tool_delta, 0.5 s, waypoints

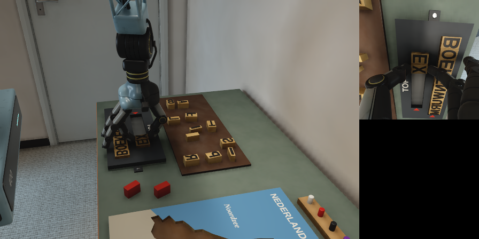R -110 503 788, 0 100 0, -97 0 -24, 37, tips 0 -31 176, 30 106 170, 0 29 178, -30 107 170. Camera 536, 0 50 87, 100 -1 0

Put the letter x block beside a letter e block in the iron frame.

R500500500500500500504t500498500i500500500m500503500r500501500
